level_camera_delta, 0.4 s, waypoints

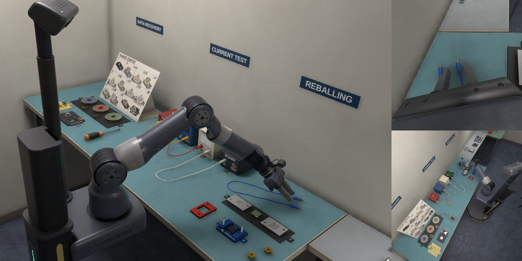R 445 964 1344, 72 64 -28, -37 0 -93, 34. Base. Camera 1018, 3 46 89, 100 -6 0

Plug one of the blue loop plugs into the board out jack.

R521539492501502500500 B500500500
